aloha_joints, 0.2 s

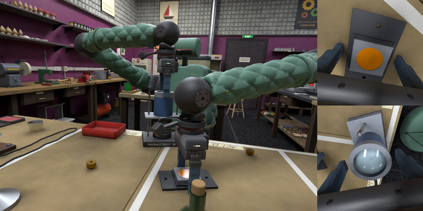R joints 116 15 -92 99 -66 90 -41, 651 146 192, 0 0 -100, -82 -57 0, 90. L joints 115 46 -119 92 107 -79 -14, 849 317 12, 0 0 -100, -82 -58 0, 96. Torso joints 459. Base. Camera 1277 449 280, -87 -45 -19, -47 88 4
[2.012, 0.795, -2.085, 1.608, 1.866, -1.373, -0.249, 0.87, 2.017, 0.268, -1.611, 1.736, -1.144, 1.577, -0.716, 0.81, 0.459, 0.000, 0.000, 0.000]

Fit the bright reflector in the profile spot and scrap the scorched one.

[2.011, 0.795, -2.085, 1.607, 1.867, -1.374, -0.251, 0.88, 2.017, 0.267, -1.611, 1.734, -1.143, 1.577, -0.717, 0.59, 0.459, 0.000, 0.000, 0.000]
